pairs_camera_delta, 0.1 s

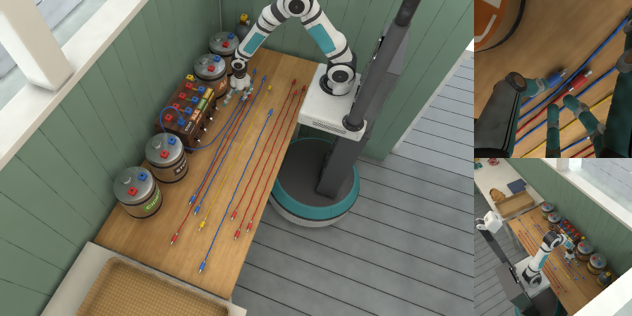R 22 -335 1761, 5 46 89, 86 44 -27, 29, tips 0 -23 146, 113 -37 129, 14 18 147, -13 18 147, -111 -36 131. Base. Camera 1395, 0 -51 -86

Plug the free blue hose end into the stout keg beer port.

position x=+2 y=+11 z=+22 rotation rx=+1.4 ry=+0.6 rz=+0.4 grip=+1 index index_x=+0 index_y=+0 index_z=+0 middle middle_x=+0 middle_y=+0 middle_z=+0 ring ring_x=+0 ring_y=+0 ring_z=+0 little little_x=-1 little_y=+0 little_z=-2 | base forward=+0 left=+0 turn_left=+0.0
